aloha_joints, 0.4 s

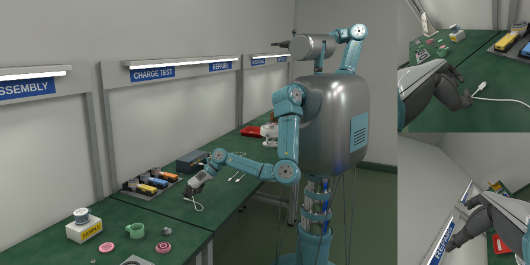R joints 8 146 32 132 -124 77 19, 465 -280 682, 99 15 4, 15 -99 0, 96, tips 15 -12 123, 21 106 124, 4 106 125. L joints -20 21 29 115 -2 -72 83, 302 551 38, 35 -1 -94, -1 -100 1, 11, tips 17 -28 107, 17 -65 108, 7 -44 74. Torso joints 360. Base. Camera -622 1307 656, 73 -63 -26, -66 -75 -2
[-0.357, 0.358, 0.511, 2.005, -0.033, -1.254, 1.449, 0.11, 0.017, -0.028, 0.107, 0.017, -0.065, 0.108, 0.007, -0.044, 0.074, 0.137, 2.543, 0.563, 2.299, -2.162, 1.347, 0.337, 1.00, 0.015, -0.012, 0.123, 0.021, 0.106, 0.124, 0.004, 0.106, 0.125, 0.360, 0.000, 0.000, 0.000]

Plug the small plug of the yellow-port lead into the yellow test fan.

[-0.212, 0.285, 0.447, 1.981, -0.243, -1.449, 1.605, 0.11, 0.017, -0.029, 0.107, 0.017, -0.065, 0.108, 0.007, -0.044, 0.074, 0.136, 2.543, 0.563, 2.300, -2.163, 1.348, 0.339, 1.00, 0.015, -0.012, 0.123, 0.021, 0.106, 0.124, 0.004, 0.106, 0.125, 0.360, 0.000, 0.000, 0.000]
